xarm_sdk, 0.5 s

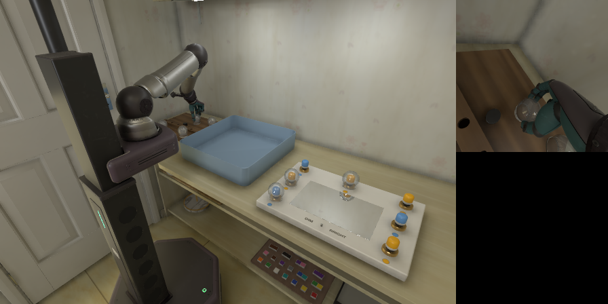R 617 374 49, 0 0 -100, 89 45 0, 48, tips 15 15 124, 24 78 125, 6 78 125, -10 40 63, -21 39 57. Base. Camera -306 -753 606, 63 60 -49, 66 -75 -5
arm.set_servo_cartesian([617.0, 374.3, 49.4, 180.0, 0.3, 116.9])
arm.set_gripper_position(429)
arm.move_thumb(14.9, 14.7, 124.3)
arm.move_index(23.8, 78.4, 125.3)
arm.move_middle(5.9, 78.0, 125.0)
arm.move_ring(-9.8, 40.2, 63.4)
arm.move_little(-21.0, 39.0, 56.9)
base.move(0.0, 0.0, 0.0)

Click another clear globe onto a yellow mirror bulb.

arm.set_servo_cartesian([616.9, 370.6, 87.7, 180.1, 0.3, 114.9])
arm.set_gripper_position(296)
arm.move_thumb(17.9, 46.7, 116.3)
arm.move_index(21.8, 61.3, 122.3)
arm.move_middle(5.9, 61.0, 121.0)
arm.move_ring(-9.7, 40.3, 58.7)
arm.move_little(-20.9, 39.3, 54.2)
base.move(0.0, -0.1, 0.0)
